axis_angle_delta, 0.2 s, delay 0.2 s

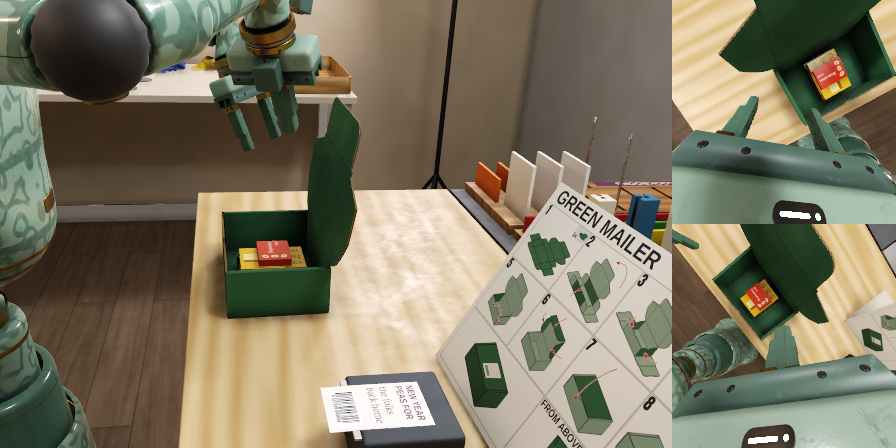R 505 -133 315, 24 31 -92, 90 -43 9, 0. L 491 146 215, 34 -21 -92, -68 -73 -8, 69. Base. Camera 390 -1024 542, 19 90 -39, 98 -19 4

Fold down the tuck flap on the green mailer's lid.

right position: 5.4 9.4 1.4; rotation: 0.46 -0.55 0.70 7.9; gripper: 0.0
left position: 0.8 7.7 2.6; rotation: -0.09 -0.39 -0.92 28.9; gripper: 5.6
base: 0.0 0.0 0.0
